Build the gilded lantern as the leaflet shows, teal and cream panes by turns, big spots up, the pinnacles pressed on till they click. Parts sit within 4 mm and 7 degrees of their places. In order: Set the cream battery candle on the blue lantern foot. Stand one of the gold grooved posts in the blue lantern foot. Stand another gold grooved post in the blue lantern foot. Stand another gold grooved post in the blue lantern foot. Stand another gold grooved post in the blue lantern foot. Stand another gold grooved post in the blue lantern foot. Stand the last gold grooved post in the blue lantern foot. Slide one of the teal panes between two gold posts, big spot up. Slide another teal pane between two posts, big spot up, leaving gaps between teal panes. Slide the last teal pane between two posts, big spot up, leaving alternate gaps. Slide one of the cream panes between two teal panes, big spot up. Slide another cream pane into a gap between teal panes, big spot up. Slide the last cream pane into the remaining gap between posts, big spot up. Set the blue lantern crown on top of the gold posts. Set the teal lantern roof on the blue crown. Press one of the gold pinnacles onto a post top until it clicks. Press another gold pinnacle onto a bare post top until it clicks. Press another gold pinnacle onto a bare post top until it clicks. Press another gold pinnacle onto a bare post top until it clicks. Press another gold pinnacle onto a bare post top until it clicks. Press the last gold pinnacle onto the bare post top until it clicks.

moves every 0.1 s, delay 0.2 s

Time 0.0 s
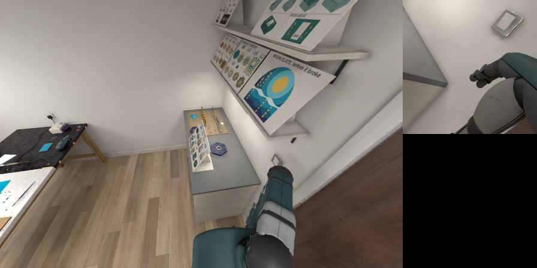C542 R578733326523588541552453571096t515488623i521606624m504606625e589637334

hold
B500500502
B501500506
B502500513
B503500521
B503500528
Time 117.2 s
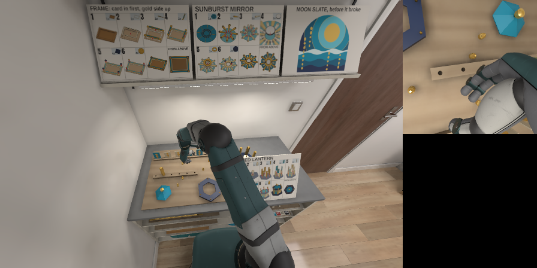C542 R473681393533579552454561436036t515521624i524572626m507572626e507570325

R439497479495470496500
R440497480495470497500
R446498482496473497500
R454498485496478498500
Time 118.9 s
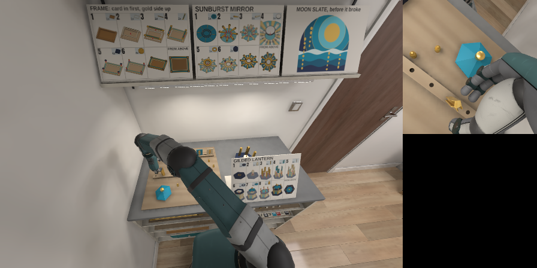C542 R434679380503584554508554416036t515521624i524572626m507572626e486587319

R500518501500499500500
R500524501
R501526500
R501524500t500505500i500494500m500494500
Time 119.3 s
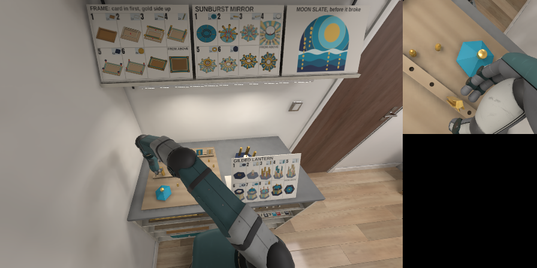C542 R434684381503584554509553416036t515521624i524572626m507572626e485591320

R500517500
R500511500i500494500m500494500
Rt500504500i500496499m500496499
Rt500503500i500497500m500497500
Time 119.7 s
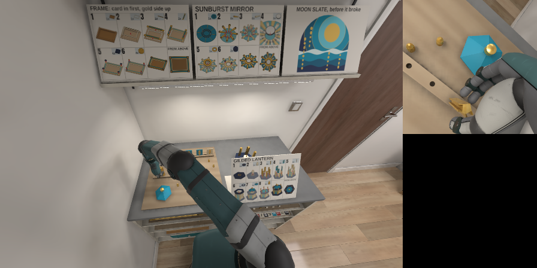C542 R434693381503584554509553416027t515525624i524567626m507567626e484596321

Rt500503500i500495500m500495500
Rt500504500
Rt500504500
Rt500502499i500498499m500498499
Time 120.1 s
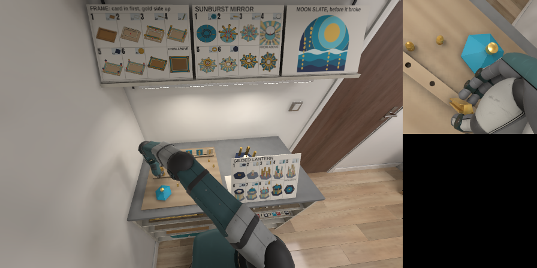C542 R434694381503584554509554416019t516528624i524563626m507563626e484596321

Rt500507498i500496499m499496498
Rt500511497i499494498m499494497
Rm499494497
R500500500
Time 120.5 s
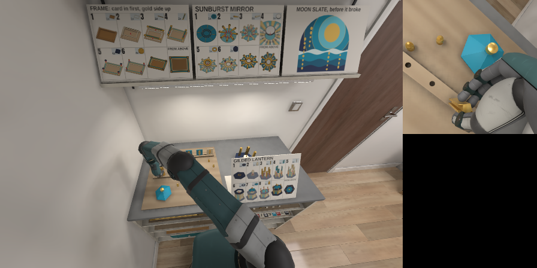C542 R434694381503584554509553416013t516532624i524559625m506561625e484596321

Rm500493498
hold
Rt500508498
R500500500t500509497
R500497499t500510497i499495499
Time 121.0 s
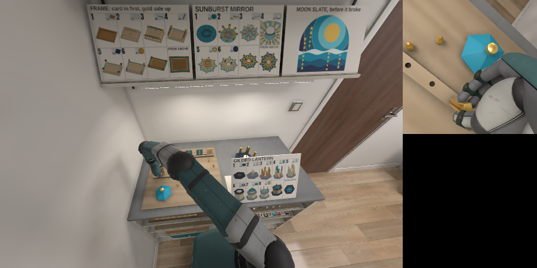C542 R434694381503584554509553416012t516533624i523558625m506561625e484596321

R500494498t500509497
R499492496t500508498i499496499
R499492495t500506498m500494497
R499495493t500505499i500497499m500495498
R499497491t500506498m500495498
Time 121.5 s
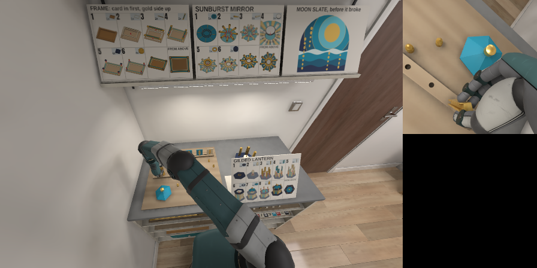C542 R434691380503584554509553416011t516533623i523558625m506560625e484593320

R500498488t500507498i500496498
R500499487t500508498i499495498
R499501486t500508498i499494498m500495499
R499501487
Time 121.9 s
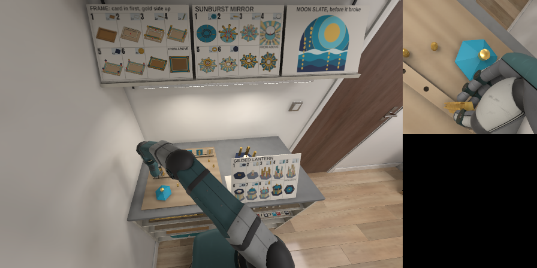C542 R434690376503584554509554416008t516535623i524557625m506558624e484589318

R500499489
R500494492500501500500t501508498i499494499
R500486496
R501481499m500496498
